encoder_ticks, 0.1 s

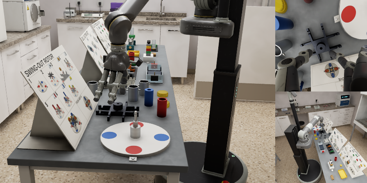R joints -67 73 21 49 -43 72 -25, 243 715 91, 0 0 -100, 0 100 0, 52, tips 0 -39 175, 30 122 159, 0 37 178, -30 122 159. Torso joints 914. Base. Camera -299 1762 519, 37 -86 -34, -91 -40 2
1287,2881,2291,2607,1555,2864,1767,52,0,-39,175,30,122,159,0,37,178,-30,122,159,914,0,0,2048

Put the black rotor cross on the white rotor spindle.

1285,2905,2288,2594,1557,2849,1771,53,0,-39,176,30,125,156,0,37,178,-30,125,156,914,0,0,2048
